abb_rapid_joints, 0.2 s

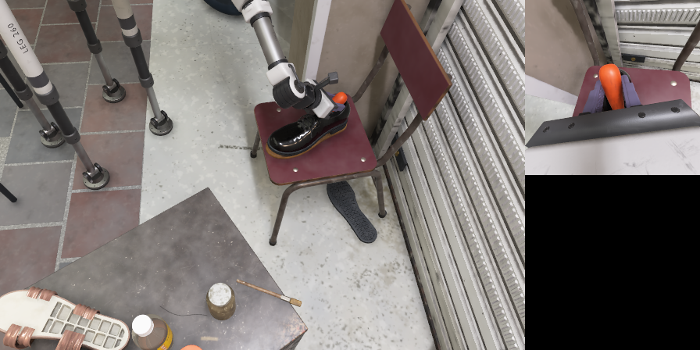R joints -67 80 114 90 154 81 -113, 773 361 475, 28 75 -61, 94 -35 0, 31. Torso joints 358. Camera 1094 -413 1388, -31 42 -86, 77 63 3
MoveAbsJ [-67.4,79.8,114.1,89.9,154.2,80.8,-112.7], vmax, fine, tool0;
g_MoveTo 31.0;
Set_torso [358.4];

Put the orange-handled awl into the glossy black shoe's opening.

MoveAbsJ [-67.4,79.8,114.1,90.0,154.1,80.9,-112.7], vmax, fine, tool0;
g_MoveTo 42.0;
